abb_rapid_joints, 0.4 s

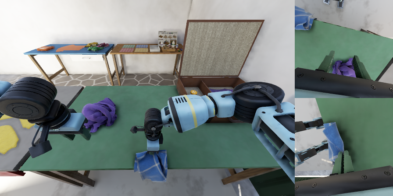R joints 110 15 -112 105 -86 69 -3, 358 -22 861, -18 1 -98, 98 1 -18, 3. L joints 145 61 -119 138 98 -78 73, 346 251 1030, 9 0 -100, -1 100 0, 50. Torso joints 456. Base. Head 0 41. Camera 168 0 1379, 75 0 -66, 0 -100 0
T_ROB_R: MoveAbsJ [109.8,14.8,-111.7,105.3,-85.5,68.9,-2.8], vmax, fine, tool0;
T_ROB_R: g_MoveTo 3.3;
T_ROB_L: MoveAbsJ [145.2,61.0,-118.7,138.2,97.7,-78.3,73.4], vmax, fine, tool0;
T_ROB_L: g_MoveTo 50.5;
Set_torso [455.7];
Set_base [0.0,0.0,0.0];
Set_head [-0.1,41.4];

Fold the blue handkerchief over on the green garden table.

T_ROB_R: MoveAbsJ [107.6,11.8,-111.6,88.3,-81.7,69.8,-16.5], vmax, fine, tool0;
T_ROB_R: g_MoveTo 0.7;
T_ROB_L: MoveAbsJ [145.6,61.1,-118.5,138.3,98.1,-78.6,73.3], vmax, fine, tool0;
Set_torso [453.9];
Set_base [0.2,-0.1,0.0];
Set_head [-0.1,41.5];
